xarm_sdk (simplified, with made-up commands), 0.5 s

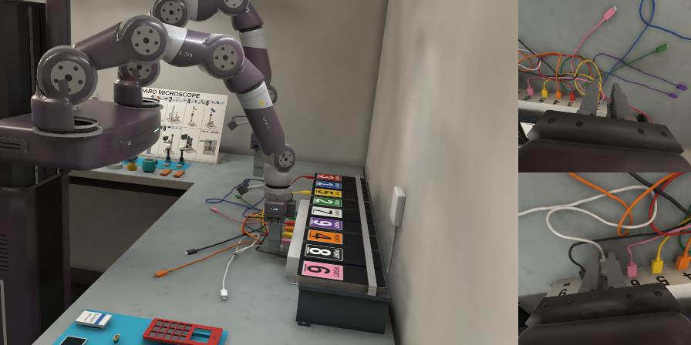R 472 40 29, 4 0 -100, 1 100 0, 15. L 387 308 137, 1 0 -100, 1 100 0, 25. Base. Camera 558 -1113 523, -12 96 -26, 99 14 8
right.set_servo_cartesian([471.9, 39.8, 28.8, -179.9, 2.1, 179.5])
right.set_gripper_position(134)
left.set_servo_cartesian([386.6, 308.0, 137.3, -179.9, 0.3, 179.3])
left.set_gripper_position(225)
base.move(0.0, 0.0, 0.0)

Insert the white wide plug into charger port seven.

right.set_servo_cartesian([476.6, 40.3, 28.9, -179.9, 2.1, 179.4])
right.set_gripper_position(0)
left.set_servo_cartesian([386.8, 307.9, 137.2, -179.9, 0.3, 179.3])
base.move(0.1, 0.0, 0.0)
